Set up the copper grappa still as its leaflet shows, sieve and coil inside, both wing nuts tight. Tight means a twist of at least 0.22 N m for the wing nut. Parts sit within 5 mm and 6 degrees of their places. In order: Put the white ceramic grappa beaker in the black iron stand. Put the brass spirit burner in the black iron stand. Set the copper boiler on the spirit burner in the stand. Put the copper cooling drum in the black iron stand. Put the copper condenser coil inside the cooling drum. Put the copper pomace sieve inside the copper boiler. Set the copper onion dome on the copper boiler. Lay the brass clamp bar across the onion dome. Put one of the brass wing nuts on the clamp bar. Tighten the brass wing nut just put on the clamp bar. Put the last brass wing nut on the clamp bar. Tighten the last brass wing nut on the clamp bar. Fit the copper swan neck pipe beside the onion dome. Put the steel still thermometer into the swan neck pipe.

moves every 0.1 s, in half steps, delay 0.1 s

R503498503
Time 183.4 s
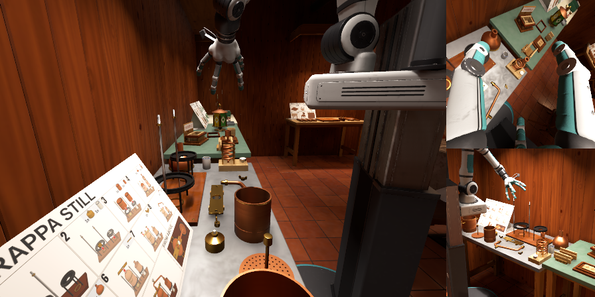C515 R499483453491568573599511501158t500410647i585472647m553573647r447573647l415472647e583376412

B500495500
B500482500
B500466500
B500456500
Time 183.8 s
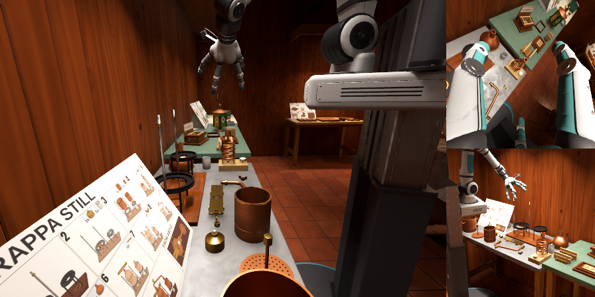C515 R502483459491568573599511501158t500410647i585472647m553573647r447573647l415472647e586375419

R505500510 B500454501
B500460501
B500473500
B500489500
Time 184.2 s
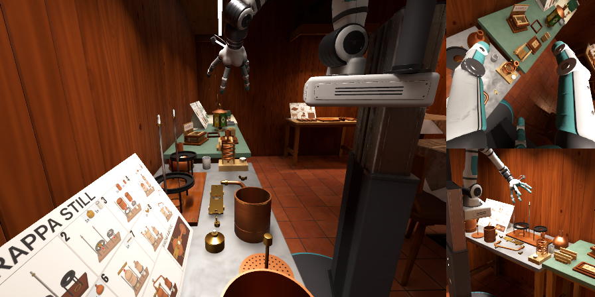C515 R508483478491568572599512501158t500410647i585472647m553573647r447573647l415472647e592376435

hold
hold
hold
hold
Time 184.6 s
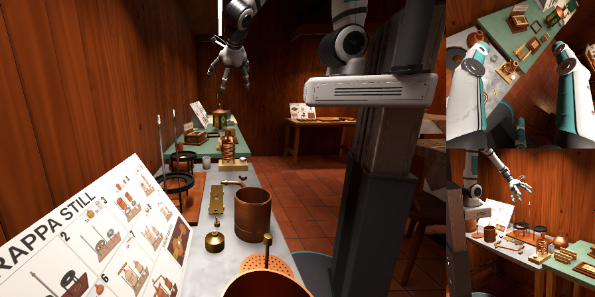C515 R508483476491568573599511501158t500410647i585472647m553573647r447573647l415472647e592376435

R503500506499502501500
R496504499495512512500t500504500i496501500m498497500r502497500l504501500
R486512495490526523500t500507500i493502500m496494500r504494500l507502500
R475536512484544532500t500510500i491503500m494492500r506492500l509503500
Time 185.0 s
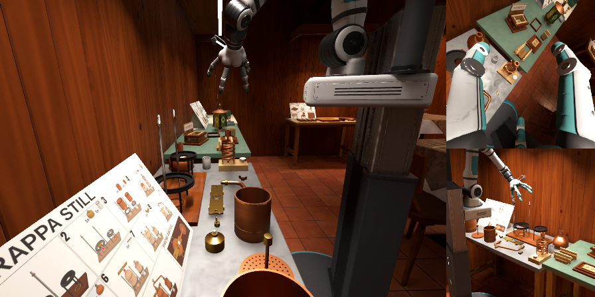C515 R506484476492570571598520491156t500414647i581473647m551570647r449570647l419473647e590376435

R470558535483560539500t500510500i491503500m494492500r506492500l509503500
R471566544484566547500t500509500i490503500m494492500r506492500l510503500
R474562544485566552500t500506500i490504500m494491500r506491500l510504500
R480552536481560550500t500505500i490504500m494491500r506491500l510504500
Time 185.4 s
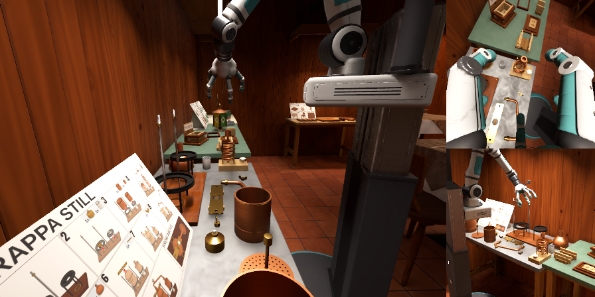C515 R500498484500577563570545445131t500426647i570477647m543559647r457559647l430477647e573379438

R486544530477554546500t500505500i490504500m494491500r506491500l510504500
R486542530478556548500t500506500i490503500m493491500r507491500l510503500
R482548535484564550500t500507500i489503500m493491500r507491500l511503500
R480550536485570549500t500508500i489503500m493491500r507491500l511503500
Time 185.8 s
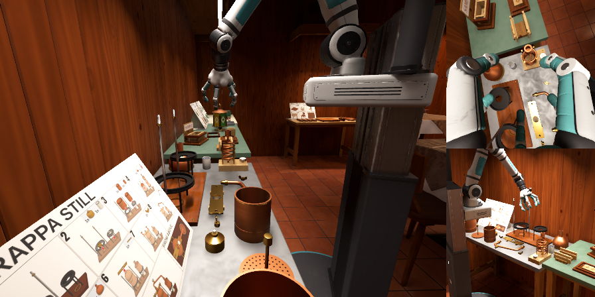C515 R495509490496585552518552416109t500433647i558481647m535549647r465549647l442481647e567382443

R482548535484572547500t500509500i489503500m493491500r507491500l511503500
R483548533484572547500t500509500i489504500m493491500r507491500l511504500
R483548533484574547500t500509500i489504500m493491500r507491500l511504500
R483548533482576546500t500509500i489504500m493490500r507490500l511504500
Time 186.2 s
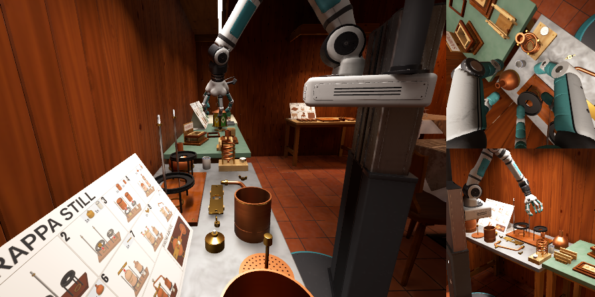C515 R490521498491589544453536419084t500444647i545486647m527538647r473538647l455486647e559387450

R483548533482576543500t500510500i489504500m493490500r507490500l511504500
R483548533484576542500t500510500i488504500m493490500r507490500l512504500
R480548533482578540500t500511500i488504500m493490500r507490500l512504500
R480550533481578542500t500511499i489503499m493491499r507491499l511503499
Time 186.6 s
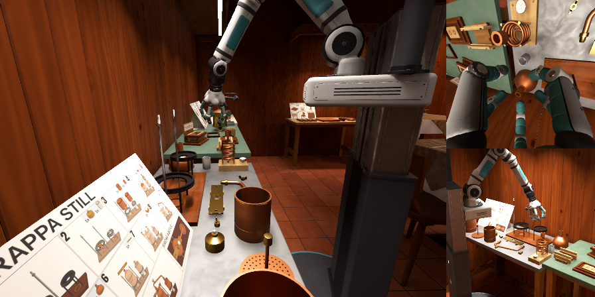C515 R486532505487592538409504459057t500456647i532490647m519527647r481527647l468490647e551394457

R483552533479578541500t500511499i494502499m496495499r504495499l506502499
R486550530475572537500t500511500i496501500m497496500r503496500l504501500
R487548529472566534500t500511500m499498500r501498500
R490548526472562531500t500502499i494502498m497495498r503495498l506502498
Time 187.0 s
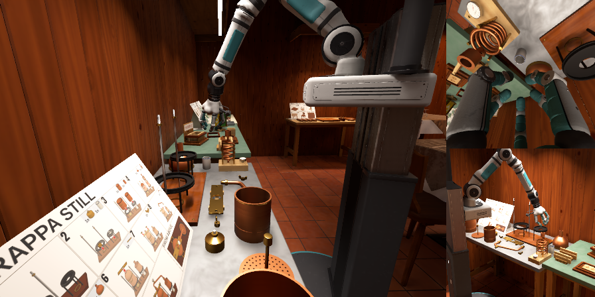C515 R481544511480593530405475516038t500470647i525492647m515521647r485521647l475492647e545402466

R490552523472562528500t500510495i483506491m490486491r510486491l517506491
R488558525473566527500t500502500i499500500m501500500r499500500l501500500
R490562523475568521500t500502500i498500500m499499500r501499500l502501500
R492552517484558512500t500507497i493502496m495494496r505494496l507502496
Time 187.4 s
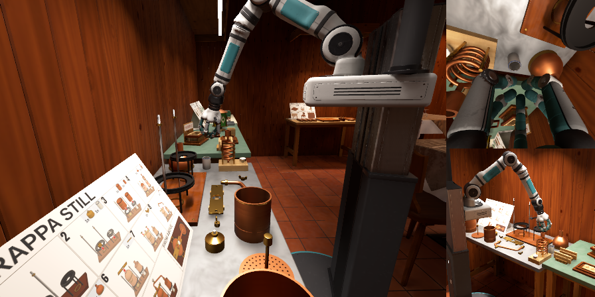C515 R478557517475594522432467565027t500475645i518494644m512516644r488516644l482494644e540412474

R496540510493544505500t500498501i506498502m503504502r497504502l494498502
R497534506499536501500t500497501i505499502m503504502r497504502l495498502
R497534506501534499500t500497504i510497505m506508505r494508505l490497505
R496532504506534497500
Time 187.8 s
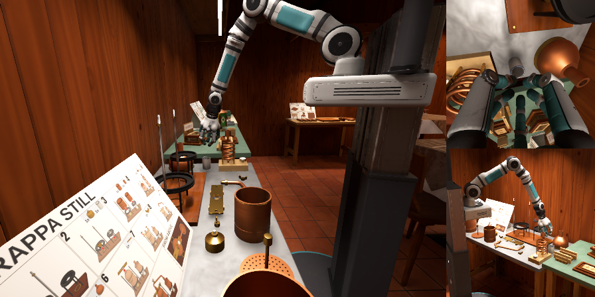C515 R477566519481595526456468584031t500474646i521493646m513518645r487518645l479493646e535420475

R497532503506530497500t500501501
R499532504506522497500
R502522504504514498500
R501508501
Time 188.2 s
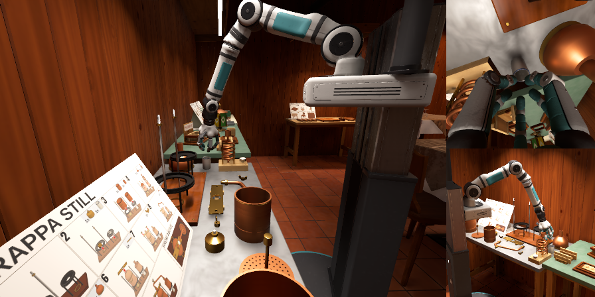C515 R477573520489594532470466589033t500475647i524493647m514520647r486520647l476493647e530427474

R501502499
hold
hold
hold
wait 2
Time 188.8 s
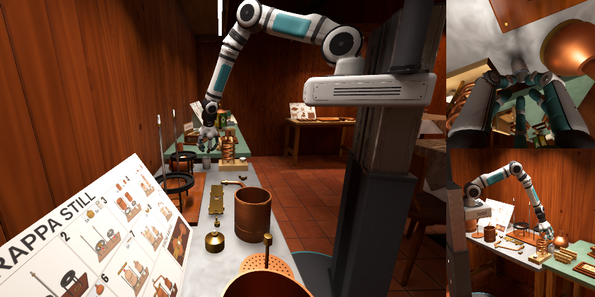C515 R477573520489594532470466589033t500475647i524492647m514520647r486520647l476493647e530427474

R503496500
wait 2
R504498498
hold
R503500500
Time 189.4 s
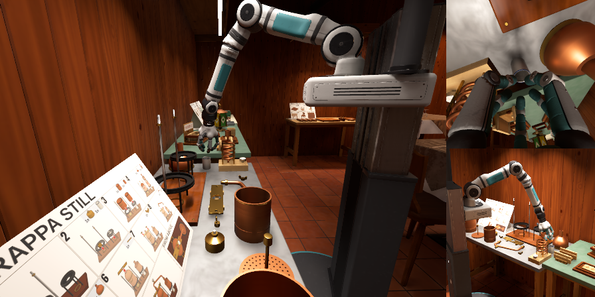C515 R477573519489594532470466589033t500475647i524492647m514520647r486520647l476493647e530427474

R502514504
R500528508501500499500
R499542513
R499552513
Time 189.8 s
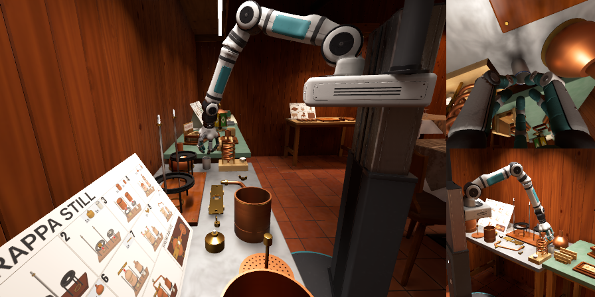C515 R477578521490594533470466589033t500475647i524492647m514520647r486520647l476493647e528432476

R500552508
R502542504
R503530503
R503518500
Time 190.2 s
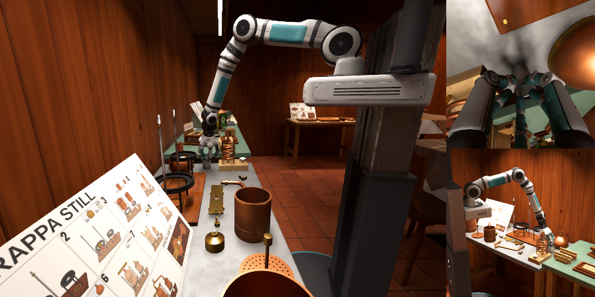C515 R476588522490594533470466589033t500475647i524492647m514520647r486520647l476493647e526441478

R503508500
R503504500m502500500r497500500
hold
R503502500m504501501r496500501
